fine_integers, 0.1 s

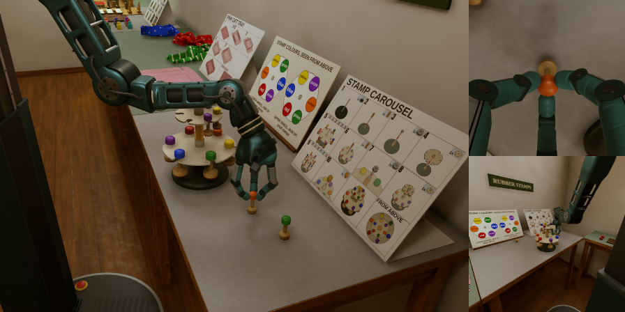R 535 -135 918, 0 0 -100, -81 59 0, 17, tips 0 -16 153, 15 9 153, -14 8 154. Base. Camera 452 -903 1451, 4 87 -49, 100 -3 2
53483,-13508,91841,14245,-27971,-22,1738,0,-1638,15301,1547,893,15320,-1448,836,15359,0,0,0

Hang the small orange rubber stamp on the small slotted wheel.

53396,-13454,92478,14294,-27920,-84,76,0,-988,14946,648,344,14809,-496,285,14753,-22,0,5
